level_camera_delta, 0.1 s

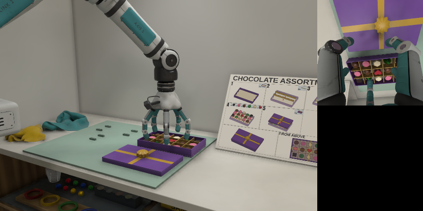R 23 314 989, 0 100 0, 2 0 100, 125, tips 0 -73 147, 66 -21 147, 41 56 147, -41 56 147, -66 -21 147. Base. Camera 401, 0 21 98, 100 1 0

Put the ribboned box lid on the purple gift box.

R454500471500492500483t500506500i490504500m494491500r507491500l510503500 B500500500
